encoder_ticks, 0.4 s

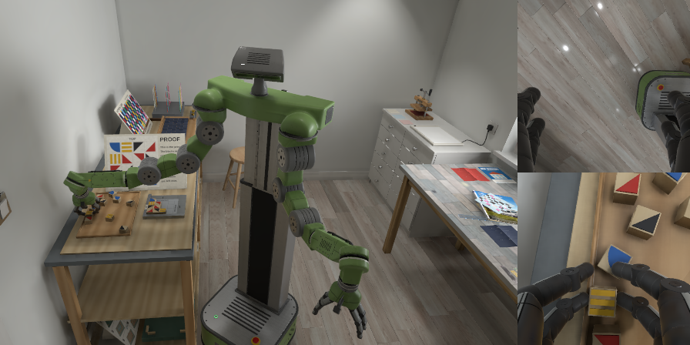R joints 49 33 26 30 122 105 -39, 372 -703 42, -29 -32 -90, -74 67 0, 17, tips 18 -17 145, 18 16 144, -18 19 146, -18 -24 146. L joints 52 -12 77 48 118 151 156, 347 531 141, 0 0 -100, 0 -100 0, 126, tips 18 74 147, 18 -74 147, -18 -74 147, -18 74 147. Torso joints 719. Base. Camera 1140 673 1094, -74 -44 -50, -53 84 5
2610,2427,2342,2392,3432,3238,1603,17,18,-17,145,18,16,144,-18,19,146,-18,-24,146,2635,1912,2927,2599,3388,3761,3824,126,18,74,147,18,-74,147,-18,-74,147,-18,74,147,719,0,0,2048

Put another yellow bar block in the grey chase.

2611,2418,2359,2396,3425,3254,1589,23,19,-20,147,18,21,147,-18,21,147,-18,-19,146,2636,1911,2927,2599,3388,3761,3824,126,18,74,147,18,-74,147,-18,-74,147,-18,74,147,719,0,0,2048
